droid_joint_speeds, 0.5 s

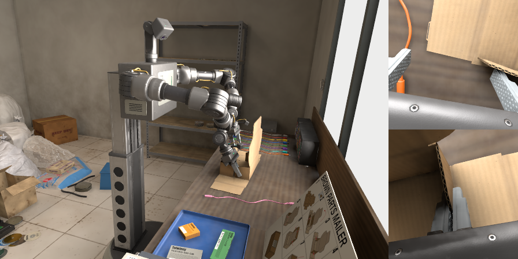R joints 85 3 -123 95 -63 -40 12, 556 -86 28, 54 -8 -84, -15 -99 0, 2. L joints 91 38 -123 112 -52 -23 -31, 499 267 51, 25 -4 -97, -16 -99 0, 110. Torso joints 834. Base. Camera 637 -1297 611, -25 93 -29, 96 27 3

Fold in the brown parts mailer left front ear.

[0.00, 0.00, 0.00, -0.01, 0.00, 0.00, 0.00, 1.00, -0.04, -0.39, 0.06, -0.36, -0.04, 0.15, 0.12, 0.00, 0.003, 0.000, 0.000, 0.000]
